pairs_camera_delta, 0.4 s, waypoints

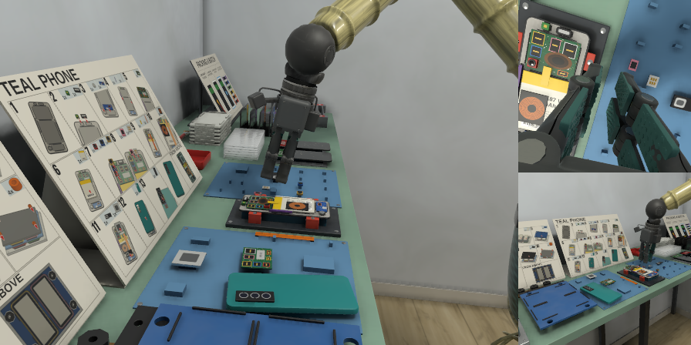R 33 -6 821, -24 90 35, 12 -33 94, 18. Camera 338, 4 -94 -34

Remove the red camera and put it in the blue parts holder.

position x=-35 y=+26 z=-67 rotation rx=-0.1 ry=-0.1 rz=+0.2
